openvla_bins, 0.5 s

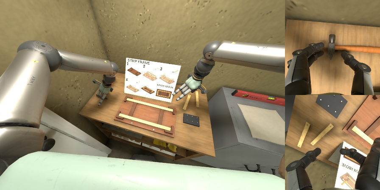R 314 -12 660, 1 59 81, -93 30 -20, 47, tips 0 -40 138, 23 102 129, 0 26 131, -23 102 129. L -323 -10 784, -48 43 76, 28 -75 60, 46, tips 0 33 145, 23 -31 147, 0 -31 146, -23 -103 129. Base. Head 5 52. Camera 674, 0 -62 -79

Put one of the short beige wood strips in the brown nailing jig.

205 137 161 127 169 185 64 128 134 126 128 128 128 128 126 127 128 128 128 128 128 128 128 128 128 93 128 128 128 128 128 128 128 128 128 128 128 128 128 128 128 128 128
